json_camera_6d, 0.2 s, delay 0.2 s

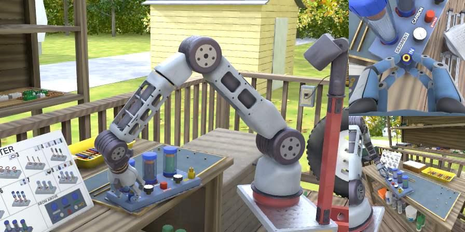R -148 260 1415, 15 68 72, 95 9 -28, 24, tips 18 -20 146, 18 20 148, -18 14 146, -18 -13 146. Base. Camera 670, 1 -97 -24
{"arm": {"position": [-0.148, 0.260, 1.415], "rotation": [0.258, -0.728, 0.635, 0.955, 0.091, -0.284], "gripper": 0.024, "thumb": [0.018, -0.020, 0.146], "index": [0.018, 0.020, 0.148], "middle": [-0.018, 0.014, 0.146], "ring": [-0.018, -0.013, 0.146]}, "base": [0.000, 0.000, 0.000]}

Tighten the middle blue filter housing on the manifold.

{"arm": {"position": [-0.148, 0.256, 1.414], "rotation": [0.259, -0.728, 0.635, 0.954, 0.092, -0.284], "gripper": 0.038, "thumb": [0.018, -0.027, 0.146], "index": [0.018, 0.027, 0.146], "middle": [-0.018, 0.026, 0.146], "ring": [-0.018, -0.026, 0.146]}, "base": [0.000, 0.000, 0.000]}
